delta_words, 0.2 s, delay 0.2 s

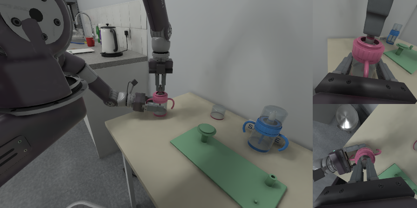R 19 259 584, 1 100 1, 100 -1 0, 15. L 19 345 583, 98 18 5, 6 0 -100, 66. Base. Camera 399, 0 51 86, 100 0 0

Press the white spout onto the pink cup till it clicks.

R down 7 near 1 tipaway 0 close 14 L right 0 tipaway 0 close 6 B500500500
